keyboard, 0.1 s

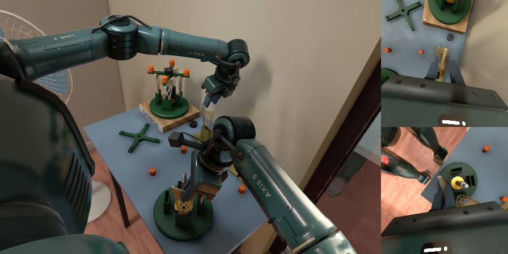R 10 471 322, -38 93 0, 2 0 100, 5. L 87 444 667, -23 93 29, 79 0 61, 26. Base. Camera 1430, 3 64 77, 100 -4 0

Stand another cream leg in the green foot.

R> f4 x5
